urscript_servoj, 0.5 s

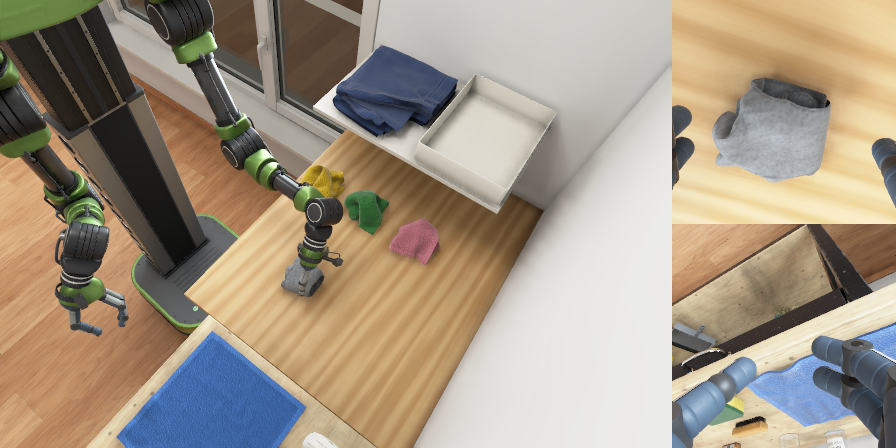R joints 13 -14 145 -43 -107 -95, 376 -362 231, 40 -11 -91, 33 94 4, 37, tips 0 -27 146, 12 27 146, -12 27 146. L joints -6 21 83 36 -88 116, 609 101 102, 0 1 -100, 27 -96 -1, 122, tips 0 70 146, 12 -69 147, -12 -69 147. Torso joints 672. Base. Camera 953 -297 1241, -30 43 -85, 77 64 5
servoj([0.2194, -0.2358, 2.5228, -0.7465, -1.8636, -1.6642]) # right
rq_move(180) # right
set_thumb([0.000, -0.027, 0.146]) # right
set_index([0.012, 0.027, 0.146]) # right
set_middle([-0.012, 0.027, 0.146]) # right
servoj([-0.1040, 0.3657, 1.4567, 0.6346, -1.5310, 2.0166]) # left
rq_move(8) # left
set_thumb([0.000, 0.070, 0.146]) # left
set_index([0.012, -0.069, 0.147]) # left
set_middle([-0.012, -0.069, 0.147]) # left
set_torso([0.672])
set_base([0.000, 0.000, 0.0000])

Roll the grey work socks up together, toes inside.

servoj([0.2191, -0.2351, 2.5218, -0.7466, -1.8636, -1.6640]) # right
set_thumb([0.000, -0.028, 0.145]) # right
servoj([-0.1546, 0.2860, 1.5425, 0.5502, -1.5213, 2.0865]) # left
rq_move(10) # left
set_thumb([0.000, 0.069, 0.146]) # left
set_base([0.000, 0.000, -0.0001])
